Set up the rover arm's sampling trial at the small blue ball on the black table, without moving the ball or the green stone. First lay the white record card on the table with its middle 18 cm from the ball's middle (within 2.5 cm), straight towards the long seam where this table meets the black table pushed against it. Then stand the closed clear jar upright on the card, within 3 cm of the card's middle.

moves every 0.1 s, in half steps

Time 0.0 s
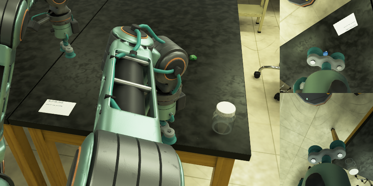C539 R503619358500600500446500584040e490560285 L434614443500600500446500584040e430554370

hold
L491516504500492500500
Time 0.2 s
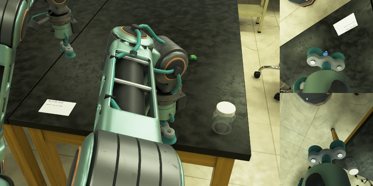C539 R504618358500600500446500584040e490560285 L434615443500600500445500584040e430554370

L479542511500478500500
L466564518500468500500
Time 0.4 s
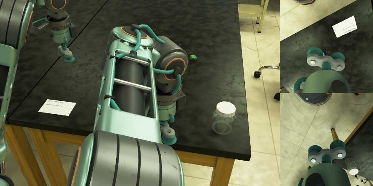C539 R503618358500600500446500584040e490560285 L431621445501600500437500578040e431555371

L461580523500466500500
L457584524501466502500
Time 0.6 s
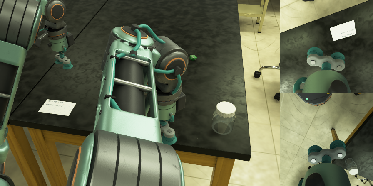C539 R504619358500600500446500584040e490560285 L427630447501600500427501569040e434557374

L455584522501466502500
L457584522502466500500
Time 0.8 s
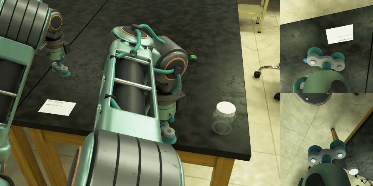C539 R504619358500600500446500584040e490560285 L422639450500600500419500559040e436560379

L457584522500466500500
L457582522500468500500
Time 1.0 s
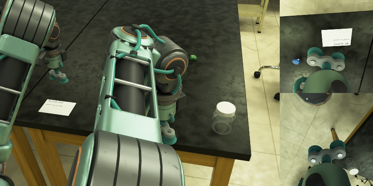C539 R504619358500600500446500584040e490560285 L417648452501600499412501548040e436563385

L457584522502468500500e504536557
L462576519501466502500
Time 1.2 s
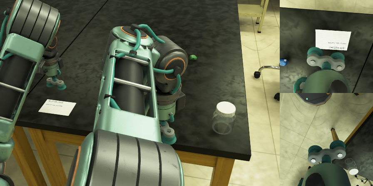C539 R503618358500600500446500584040e491560285 L413658455500600500407500536040e436567392

L469562517501466502500
L479540511502476500500
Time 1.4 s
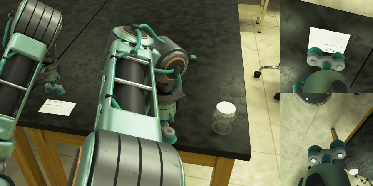C539 R504619358500600500446500584040e491560285 L410664457500600500403500525040e435570397

L491516504
L499502498500498500500
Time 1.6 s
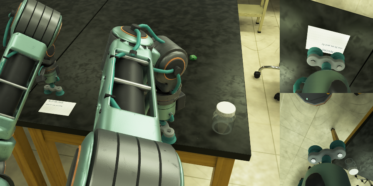C539 R503619358500600500446500584040e491560285 L409665457500600500403500523040e435571399

hold
hold
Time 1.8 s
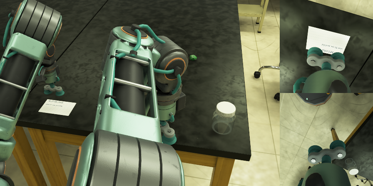C539 R504619358500600500446500584040e491560285 L409665457500600500403500522040e435571399

hold
L498534500
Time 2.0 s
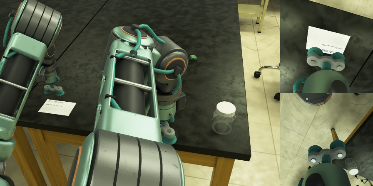C539 R503619358500600500446500584040e491560285 L409666457500600500403500523040e435571399

L496568499
L496576499
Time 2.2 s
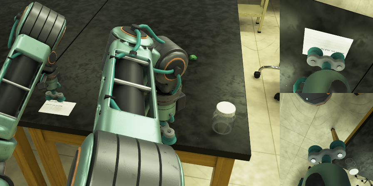C539 R503618358500600500446500584040e491560285 L409675457500600500403500522040e436575402

L498570500500498500500
L500550498
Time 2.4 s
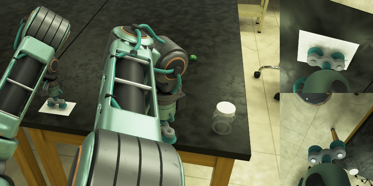C539 R504619358500600500446500584040e491560285 L408682457500600499402500521040e436579406

L499530498
L499514498
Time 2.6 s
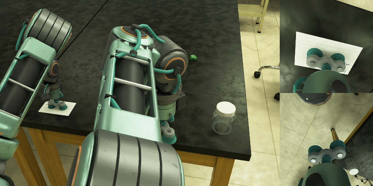C539 R504619358500600500446500584040e491560285 L408685457500600500402500522040e437581408

hold
hold
L500500498500500500460
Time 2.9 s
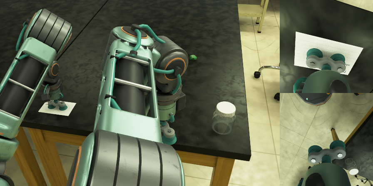C539 R504619358500600500446500584040e491560285 L408685457500600500402500522040e437581408

hold
hold
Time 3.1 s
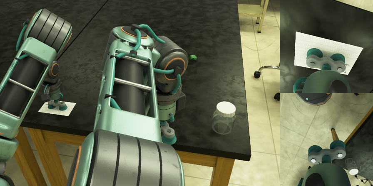C539 R503619358500600500446500584040e491560285 L408685457500600500402500522000e437581408

L500502500
hold
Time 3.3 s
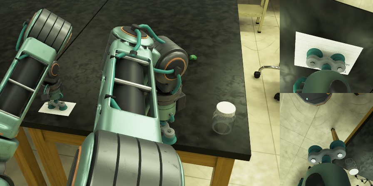C539 R504619358500600500446500584040e491560285 L408685457500600500402500522000e437581408

hold
hold
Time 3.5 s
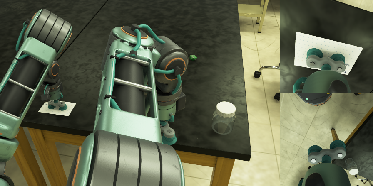C539 R504619358500600500446500584040e491560285 L408685457500600500402500522000e437581408

hold
L501478502
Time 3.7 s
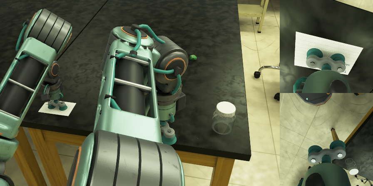C539 R504619358500600500446500584040e491560285 L408685457500600500402500522000e437581408

L504456509
L511448523e496482484
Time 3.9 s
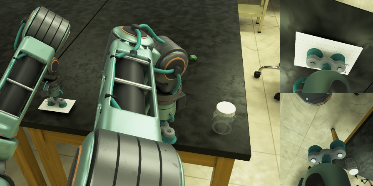C539 R504619358500600500446501584040e490560285 L409680458500600500402500521000e436579406

L518452534
L512472526
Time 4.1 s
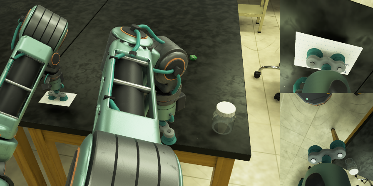C539 R503618358500600500446500584040e490560285 L411675461500600500402500522000e435577405

hold
hold
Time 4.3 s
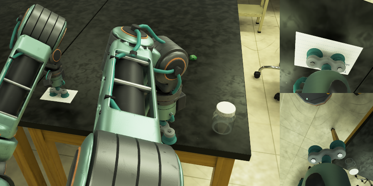C539 R504619358500600500446500584040e490560285 L411674463500600499402500522000e435577405

hold
L514500528
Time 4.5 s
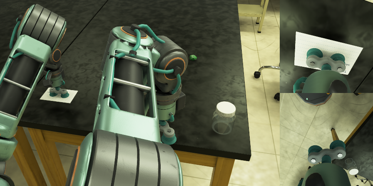C539 R503619358500600500446500584040e490560285 L411674462500600500402500522000e435577405

L529504559
L534516577
